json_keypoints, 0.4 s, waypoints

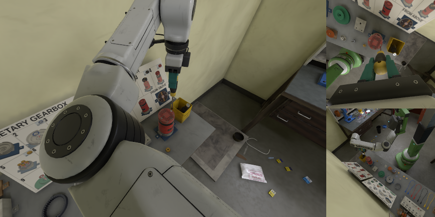R 874 111 354, 0 0 -100, 95 -32 0, 31. Base. Head -6 52. Camera 517 187 650, 61 -6 -79, -10 -99 0
{"arm": {"points": [873.6, 110.8, 474.2, 849.4, 118.6, 354.1, 897.8, 102.4, 354.2]}, "base": [0.0, 0.0, 0.000], "head": [-0.104, 0.908]}

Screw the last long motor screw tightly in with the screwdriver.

{"arm": {"points": [871.9, 110.0, 473.9, 855.3, 97.5, 353.9, 888.2, 122.9, 353.9]}, "base": [0.0, 0.2, 0.000]}
